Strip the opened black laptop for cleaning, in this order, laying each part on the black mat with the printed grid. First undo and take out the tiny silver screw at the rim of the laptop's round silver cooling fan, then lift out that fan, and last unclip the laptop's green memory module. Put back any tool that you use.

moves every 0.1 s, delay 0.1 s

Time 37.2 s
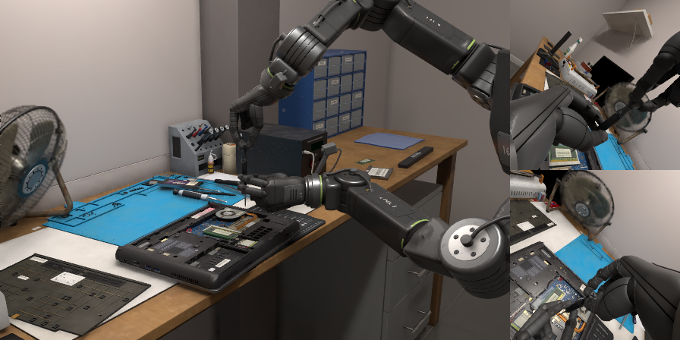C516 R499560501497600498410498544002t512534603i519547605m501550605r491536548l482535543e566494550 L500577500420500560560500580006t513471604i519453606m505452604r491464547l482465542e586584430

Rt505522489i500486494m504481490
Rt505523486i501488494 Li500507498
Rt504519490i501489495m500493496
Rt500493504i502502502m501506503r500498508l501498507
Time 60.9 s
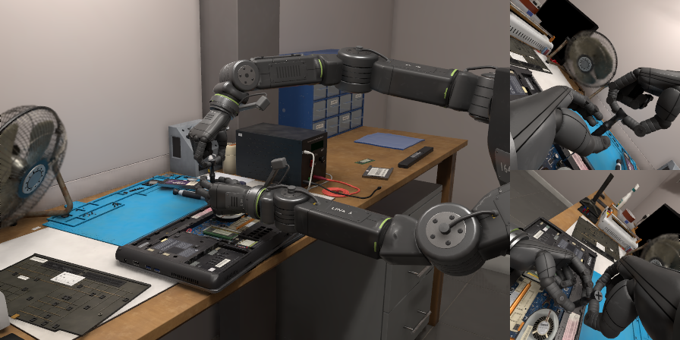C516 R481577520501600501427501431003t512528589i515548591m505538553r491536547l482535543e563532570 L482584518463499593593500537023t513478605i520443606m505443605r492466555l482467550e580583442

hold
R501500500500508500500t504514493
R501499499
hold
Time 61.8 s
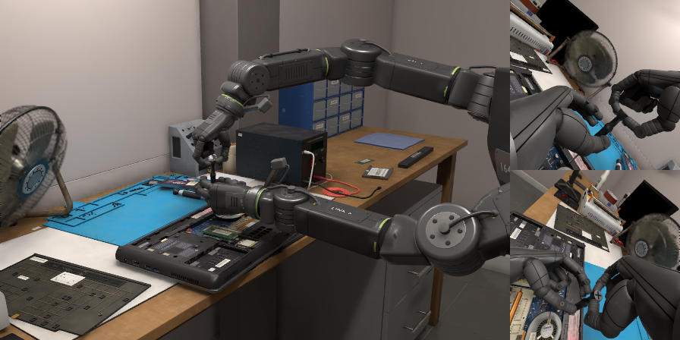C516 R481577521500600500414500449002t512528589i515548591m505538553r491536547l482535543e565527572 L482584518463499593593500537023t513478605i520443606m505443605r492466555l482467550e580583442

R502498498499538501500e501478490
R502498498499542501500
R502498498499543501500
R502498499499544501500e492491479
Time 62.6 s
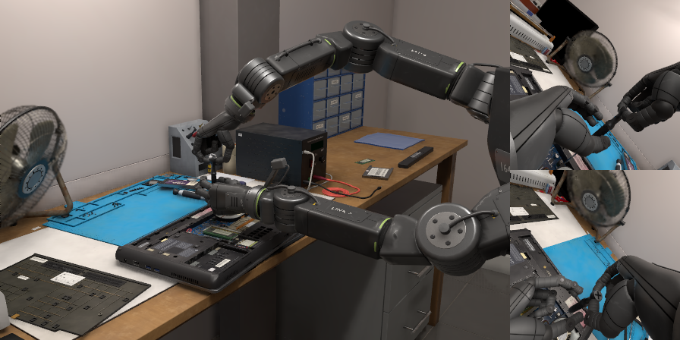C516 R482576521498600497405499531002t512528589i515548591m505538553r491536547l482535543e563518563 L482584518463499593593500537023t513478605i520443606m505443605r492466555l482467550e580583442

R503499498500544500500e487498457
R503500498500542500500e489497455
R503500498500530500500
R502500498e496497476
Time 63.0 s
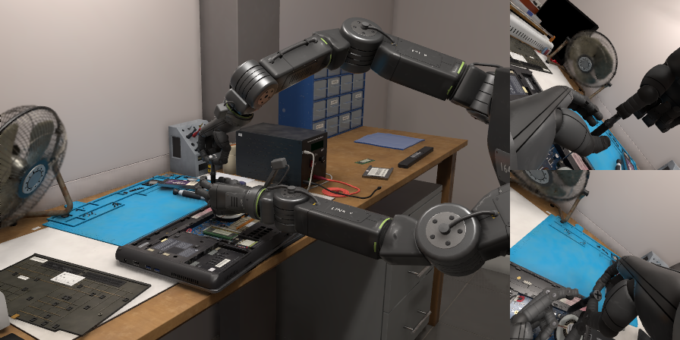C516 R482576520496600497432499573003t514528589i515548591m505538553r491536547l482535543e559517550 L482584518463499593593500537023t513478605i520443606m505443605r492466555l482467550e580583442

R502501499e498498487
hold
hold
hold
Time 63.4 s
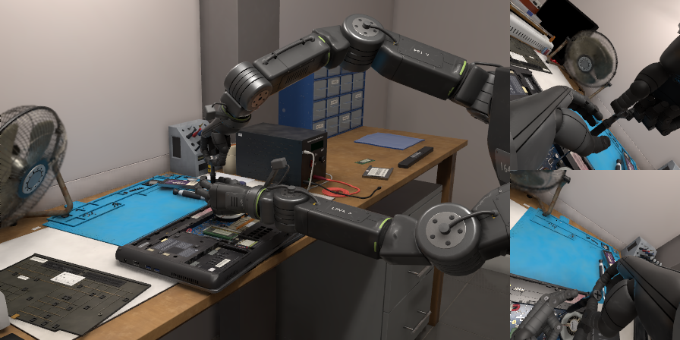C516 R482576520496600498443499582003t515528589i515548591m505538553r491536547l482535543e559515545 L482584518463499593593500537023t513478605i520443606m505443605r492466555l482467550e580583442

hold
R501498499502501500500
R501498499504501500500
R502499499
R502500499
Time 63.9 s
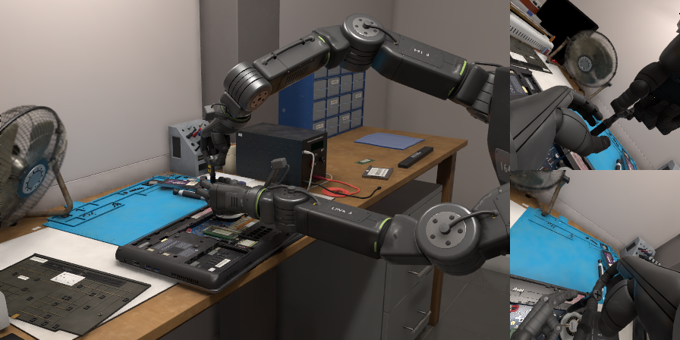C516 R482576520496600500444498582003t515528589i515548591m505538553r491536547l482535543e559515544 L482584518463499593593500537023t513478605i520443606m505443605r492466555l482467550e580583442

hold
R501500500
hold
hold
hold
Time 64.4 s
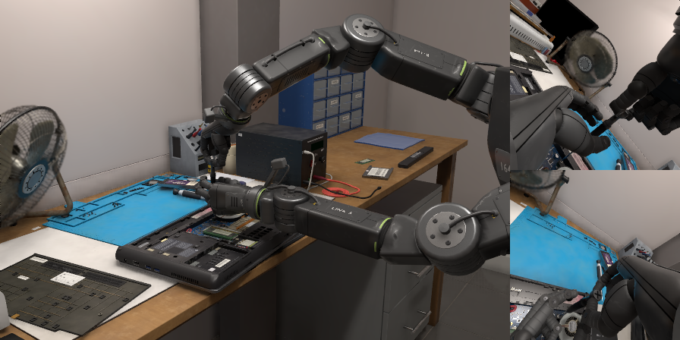C516 R482577520496600501444496583003t515528589i515548591m505538553r491536547l482535543e559515543 L482584518463499593593500537023t513478605i520443606m505443605r492466555l482467550e581583442

R501498500
R501498501
hold
R502500500
R502501500
R502502500
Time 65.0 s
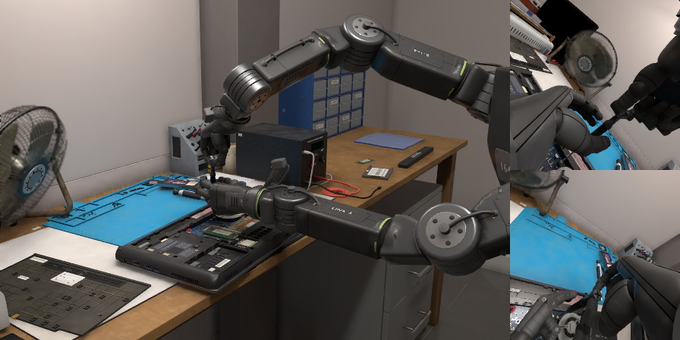C516 R482577521496600501444496583003t515528589i515548591m505538553r491536547l482535543e559515544 L482584518463499593593500537023t513478605i520443606m505443605r492466555l482467550e580583442

hold
R501500499
hold
hold
hold
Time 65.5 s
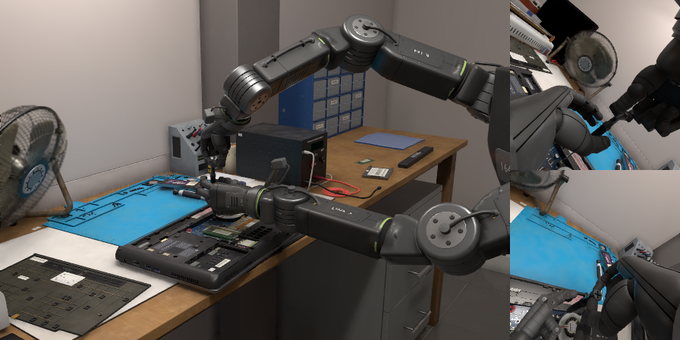C516 R482577521496600501444496583003t515528589i515548591m505538553r491536547l482535543e559516544 L482584518463499593593500537023t513478605i520443606m505443605r492466555l482467550e581583442

hold
R501502499
R501503499
R501504499
R501505500500498500500
R501505500500487500500
R501504500500475500500t502513495
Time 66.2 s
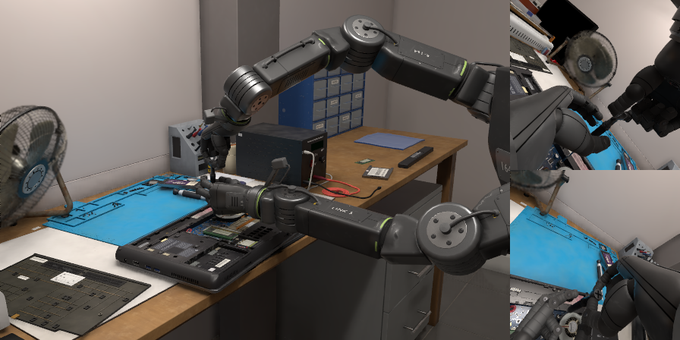C516 R482577521495600501443496582002t515528588i515548590m505538553r491536547l482535543e558516543 L483583518463499593593500537023t513478605i520443606m505443605r492466555l482467550e581583442

R501504500500465500500
R501504500500460500500e510505540
R501504500500459500500e509515544
R501504500500459500500e509518542
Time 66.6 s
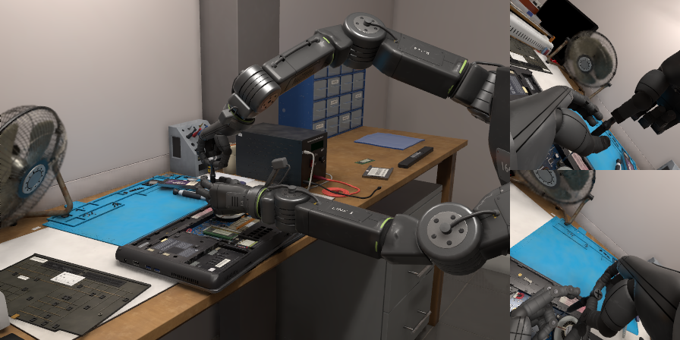C516 R482577521495600500420496560002t516528588i515548590m505538553r491536547l482535543e561515553 L483583518463499593593500537023t513478605i520443606m505443605r492466555l482467550e580583442

R500504500500459500500
R500503500500458500500
R500504500500458500500
R500504500500458500500
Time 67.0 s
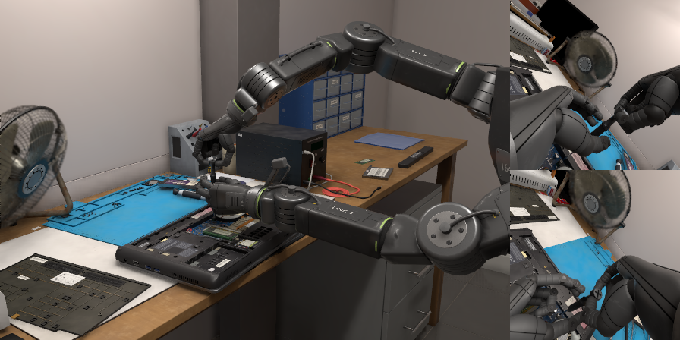C516 R482577521496600498402496517003t517528588i515548590m505538553r491536547l482535543e564520566 L483583518463499593593500537023t513478605i520443606m505443605r492466555l482467550e580583442

R500504500500459500500
R500504500500459500500
R499504500500459501500
R499504500499458501500
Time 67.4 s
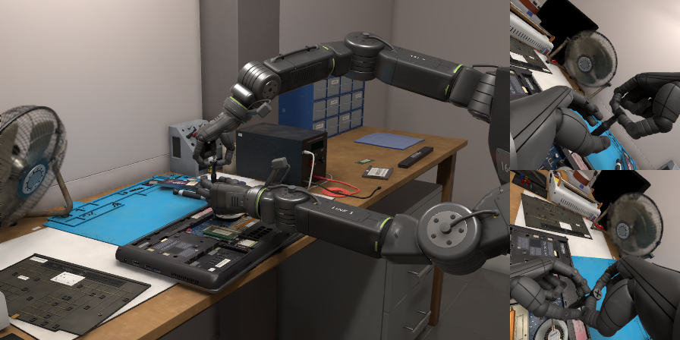C516 R482577520498600497404497471003t517528588i515548590m505538553r491536547l482535543e566525572 L483583518463499593593500537023t513478605i520443606m505443605r492466555l482467550e580583442

R499504499499458501500
R500504499499458500500e489523487
R500504498500458500500
R501504498500458500500
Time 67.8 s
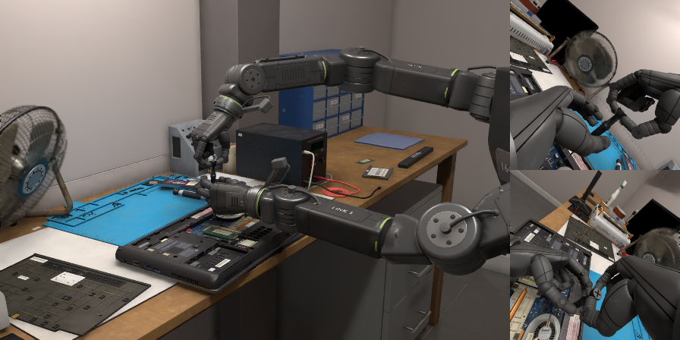C516 R481577520499600496428496431003t518528588i515548590m505538553r491536547l482535543e564533572 L483583518463499593593500537023t513478605i520443606m505443605r492466555l482467550e580583442

R501504498500459500500
R501504498499461500500
R502504498499471500500t498513495
hold
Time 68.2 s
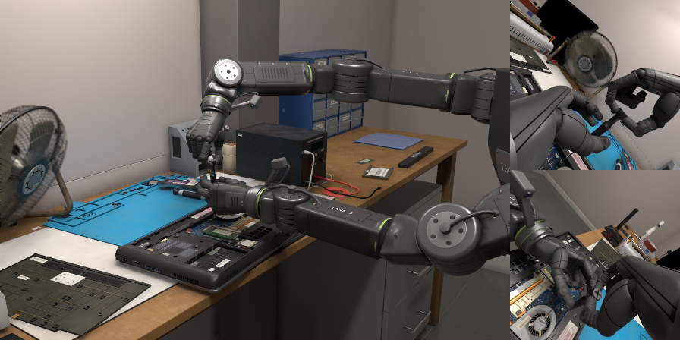C516 R481577520501600496471496404003t518528589i515548590m505538553r491536547l482535543e556538556 L483583518463499593593500537023t513478605i520443606m505443605r492466555l482467550e580583442

hold
hold
hold
hold
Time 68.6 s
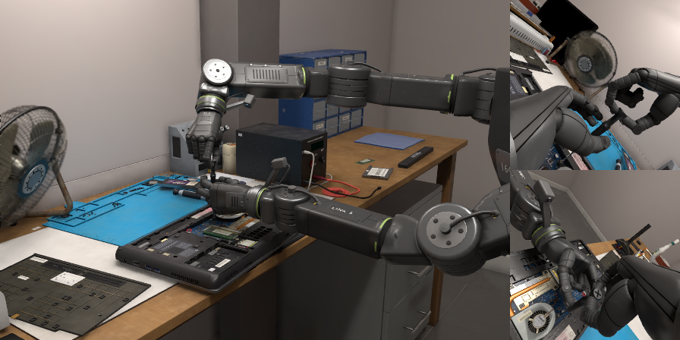C516 R481577520501600495480495402003t517528588i515548590m505538553r491536547l482535543e555539553 L483583518463499593593500537023t513478605i520443606m505443605r492466555l482467550e580583442

R501500499
R502497499
R502496499
R502495499501502500500
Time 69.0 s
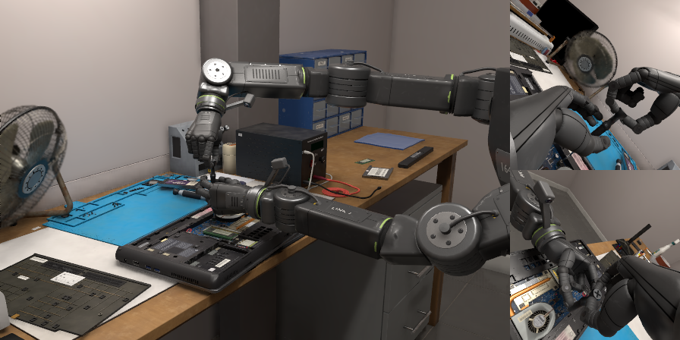C516 R481577520502600495480496402003t517528589i515549591m505538553r491536547l482535543e555539553 L483584518463499593593500537023t513478605i520443606m505443605r492466555l482467550e580583442

R502496500501515500500e509491524
R502496500500530500500i503486492e517489543
R504498501500543500500e523484551
R504499501499548501500e523481543
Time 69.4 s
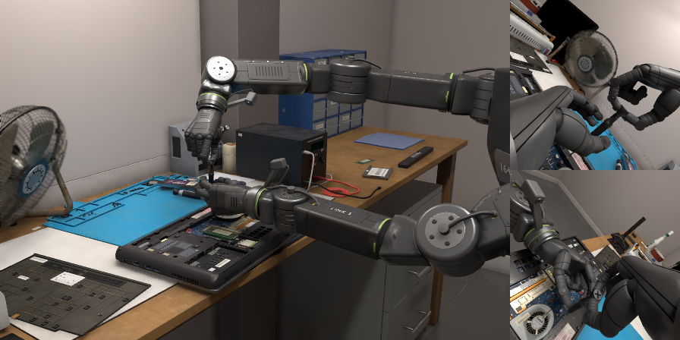C516 R481576520501600497467497406003t514528589i515549591m505538553r491536547l482535543e558536560 L482584518463499593593500537023t513478605i520443606m505443605r492466555l482467550e580583442

R504499499499550501500
R503498498498551501500
R503498498499551501500
R503498499499551501500
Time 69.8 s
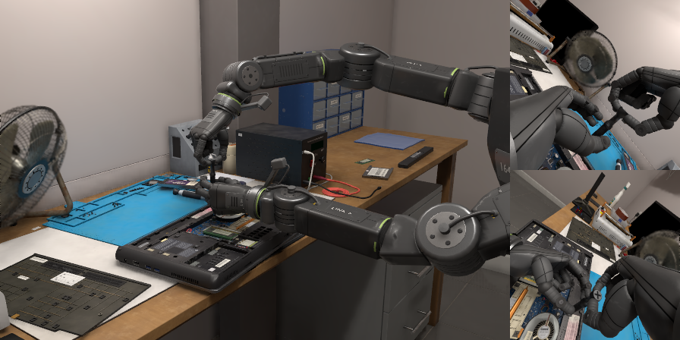C516 R481576520499600497421498438003t514528590i515548591m505538553r491536547l482535543e565528572 L482584518463499593593500537023t513478605i520443606m505443605r492466555l482467550e580583442

R502498500499551501500e499478487
R502498500500551501500
R501498500500551501500e489494476
R501499500501551501500
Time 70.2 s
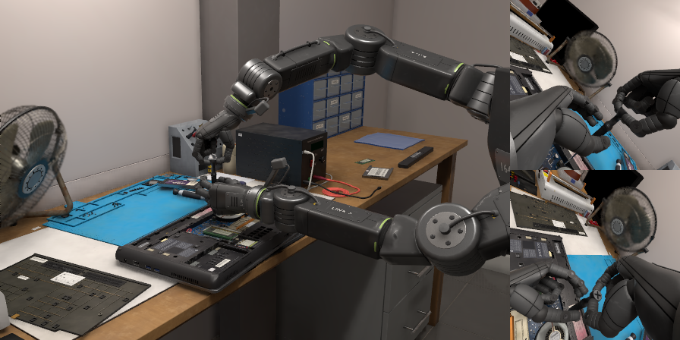C516 R482576520497600497400497491003t514528590i515548591m505538553r491536547l482535543e566520569 L482584518463499593593500537023t513478605i520443606m505443605r492466555l482467550e580583442

R501499500501552501500
R502499500501552501500e484495456
R503499499501552500500e484495449
R503498499501550500500e486495445
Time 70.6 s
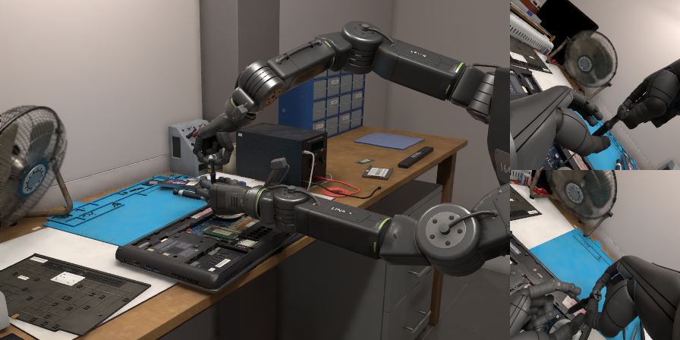C516 R482576521495600499416496554003t513528590i515548591m505538553r491536547l482535543e561518555 L482584518463499593593500537023t513478605i520443606m505443605r492466555l482467550e580583442

R503499499501537500500
R503499499501521500500
R503500499
hold
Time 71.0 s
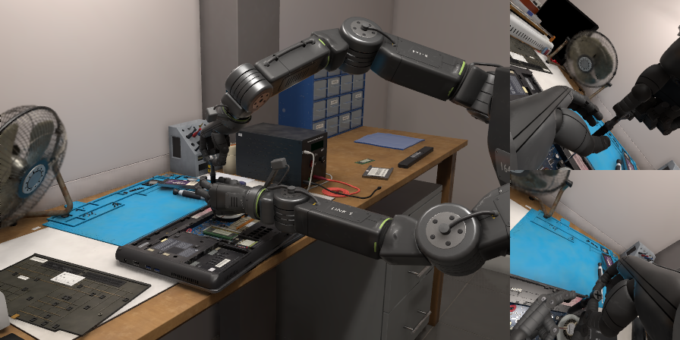C516 R482576521495600501442496581003t513528590i515548591m505538553r491536547l482535543e558517546 L482584518463499593593500537023t513478605i520443606m505443605r492466555l482467550e580583442

R501499499500501500500
R501499499
hold
Rt504513494i503487492
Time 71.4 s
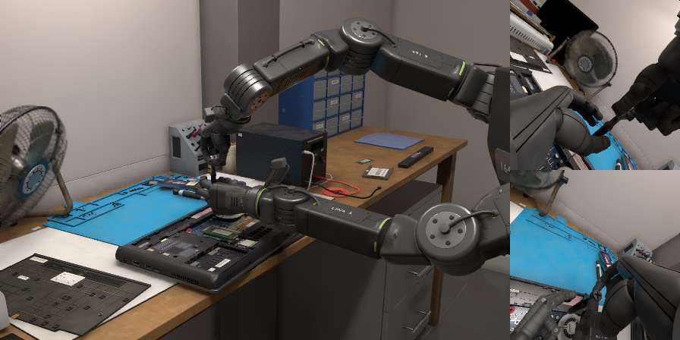C516 R482576521495600502444496583003t513528590i515548591m505538553r491536547l482535543e558517545 L482584518463499593593500537023t513478605i520443606m505443605r492466555l482467550e580583442

R502499499
R502499498500500501500
R501499497499500502500
hold
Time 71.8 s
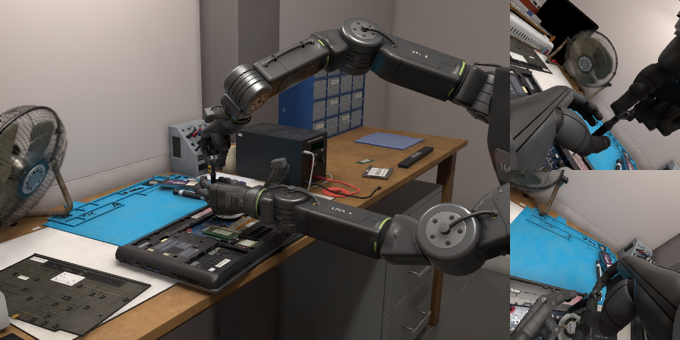C516 R482577521495600502444496583003t515528590i515548591m505538553r491536547l482535543e558517545 L482584518463499593593500537023t513478605i520443606m505443605r492466555l482467550e580583442

R501500498
hold
hold
hold
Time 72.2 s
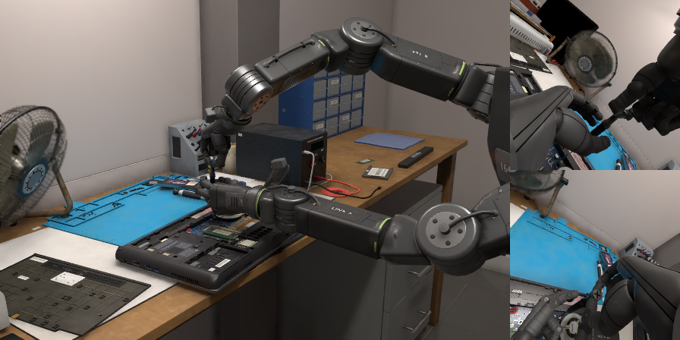C516 R482577520494600501444496583003t515528590i515548591m505538553r491536547l482535543e558517545 L482584518463499593593500537023t513478605i520443606m505443605r492466555l482467550e580583442

R502498501
R503498502
hold
R502500500
R502501499
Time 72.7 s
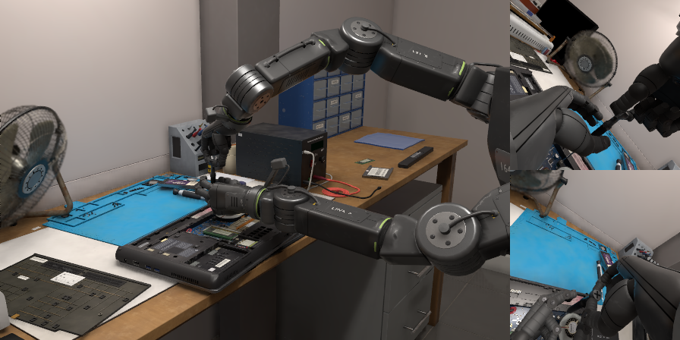C516 R482577521494600501444496583003t515528590i515548591m505538553r491536547l482535543e558517546 L482584518463499593593500537023t513478605i520443606m505443605r492466555l482467550e580583442

hold
hold
hold
R501502500
R501504499
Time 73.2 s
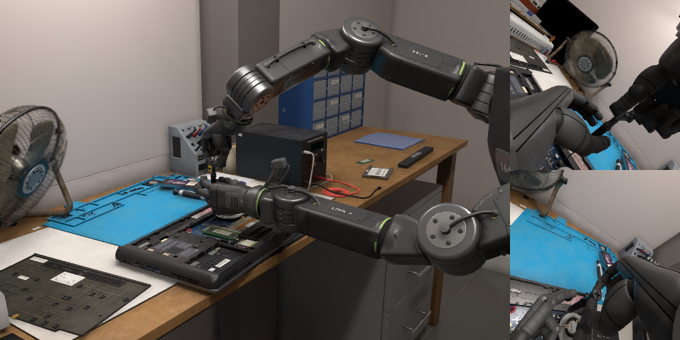C516 R482577521494600501444496583003t515528590i515548591m505538553r491536547l482535543e558517546 L482584518463499593593500537023t513478605i520443606m505443605r492466555l482467550e580583442

R501504499
R501505499500498500500
R501505500501487499500e503498508
R500504500501475499500e506496519
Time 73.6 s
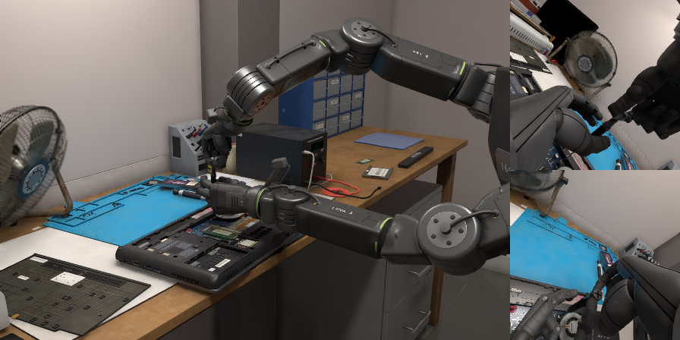C516 R482577521493600501443496582003t516528589i515548590m505538553r491536547l482535543e558517546 L483583518463499593593500537023t513478605i520443606m505443605r492466555l482467550e580583442

R500504500501465499500e509496528
R500504500501461499500e509505536
R501504500501459499500e509512540
R501504500501459499500t499513495e509520541
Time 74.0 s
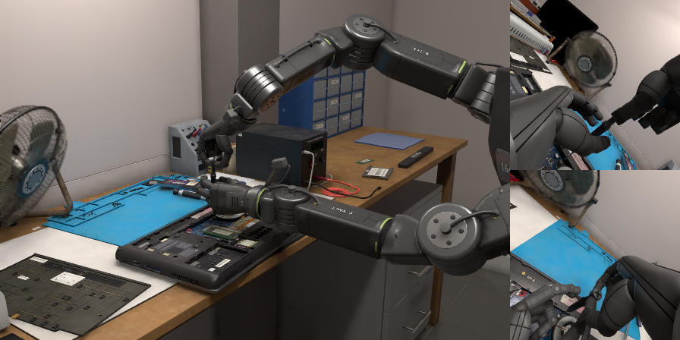C516 R482577521494600500417496555003t517527589i515548590m505538553r491536547l482535543e561516554 L483583518463499593593500537023t513478605i520443606m505443605r492466555l482467550e580583442

R500504501500459500500
R499504501500459500500
R499504501500459500500
R499504500500459500500
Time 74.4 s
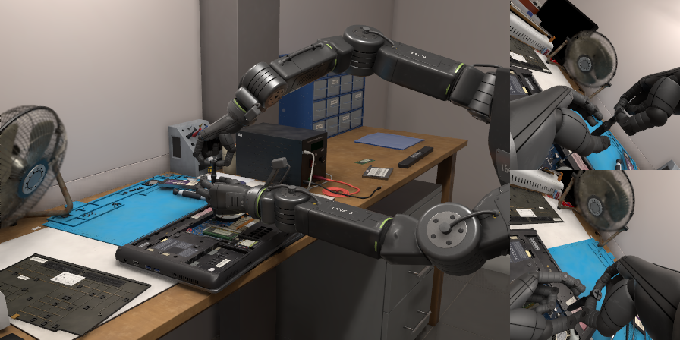C516 R482577521496600498401496512003t517527589i516548590m505538553r491536547l482535543e564521566 L483583518463499593593500537023t513478605i520443606m505443605r492466555l482467550e580583442

R500504500500459500500
R499504500500459500500
R499504500500459501500
R499504499499460501500
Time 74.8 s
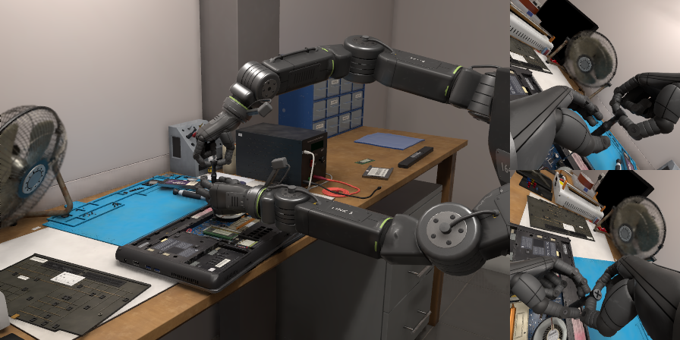C516 R482577520498600497406497466003t517527589i516548590m505538553r491536547l482535543e566526573 L483583518463499593593500537023t513478605i520443606m505443605r492466555l482467550e580583442

R500504499499460500500
R500504499499459500500
R500504499500459500500e484520479
R500504499499461500500e484515473
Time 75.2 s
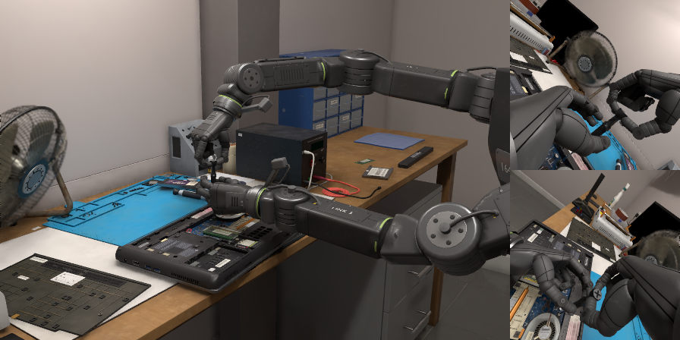C516 R481577520499600496430497428003t517527589i516548590m505538553r491536547l482535543e564534572 L483583518463499593593500537023t513478605i520443606m505443605r492466555l482467550e580583442

R501504498499471500500e488512477
hold
hold
hold
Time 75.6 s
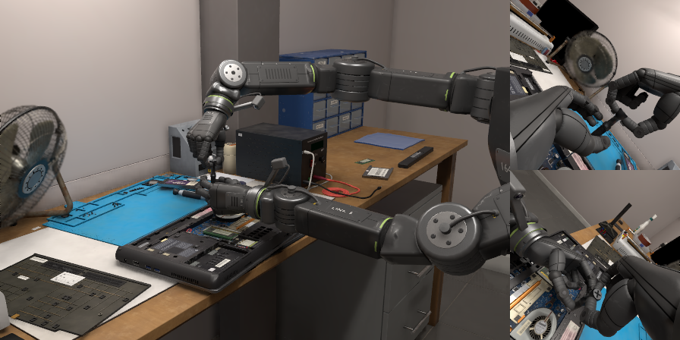C516 R481577520501600495455495411003t517527589i515548590m505538553r491536547l482535543e560537566 L483583518463499593593500537023t513478605i520443606m505443605r492466555l482467550e580583442

hold
hold
R501502500
R501500500501502500500
R501500499501514500500
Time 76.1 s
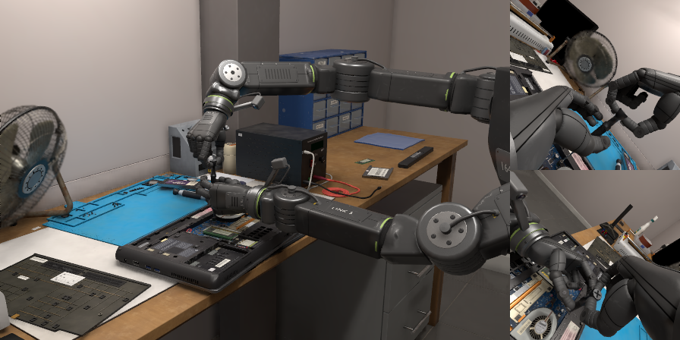C516 R481577520501600495455496411003t517527589i515548590m505538553r491536547l482535543e560537565 L483584518463499593593500537023t513478605i520443606m505443605r492466555l482467550e581583442

R502500498500528500500t498514494
R503500498500539500500e515483523
R503500498499543500500
R502501499499545501500
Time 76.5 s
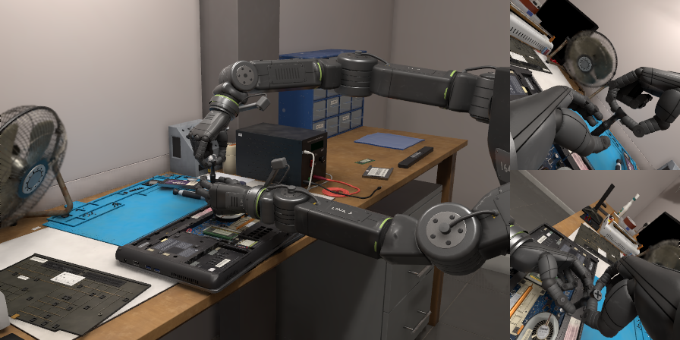C516 R481577520500600496430497429003t514528589i515548591m505538553r491536547l482535543e563535571 L483584518463499593593500537023t513478605i520443606m505443605r492466555l482467550e580583442

R502501499499545501500e506472500
R501501500500545501500
R501500500500542501500
R501500500500531501500
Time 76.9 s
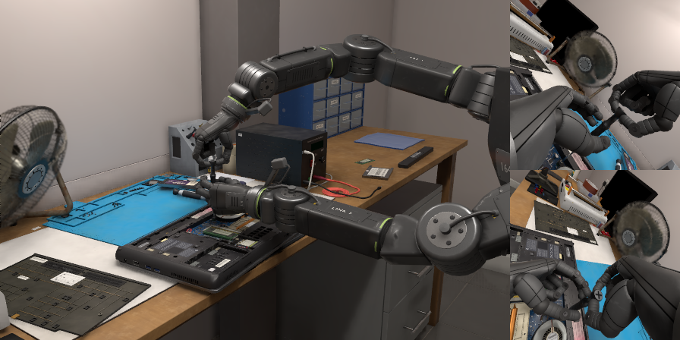C516 R481577520497600496404496472002t512528589i515548591m505538553r491536547l482535543e566526572 L483583518463499593593500537023t513478605i520443606m505443605r492466555l482467550e580583442

hold
hold
hold
hold
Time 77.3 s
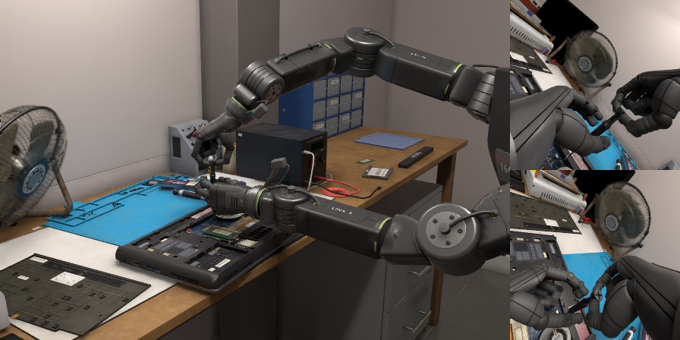C516 R481577520496600496400495493002t512528589i515548591m505538553r491536547l482535543e565522570 L482584518463499593593500537023t513478605i520443606m505443605r492466555l482467550e580583442

hold
R501501500500514500500t505513494
R502501500500529500500
R502501500500540500500e489490472
R502500499501544500500
